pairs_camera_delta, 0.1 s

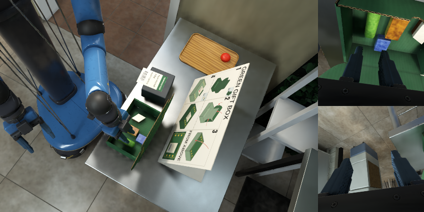R -406 121 830, 30 72 63, 76 -58 30, 70. L -117 111 911, 29 54 79, 46 -80 37, 31. Base. Camera 991, 9 -36 -93

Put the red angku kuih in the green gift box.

R: position x=+0 y=+0 z=+0 | L: position x=+28 y=-44 z=-7 rotation rx=-1.5 ry=+3.0 rz=-5.4 grip=+22 | base forward=+0 left=+0 turn_left=+0.0
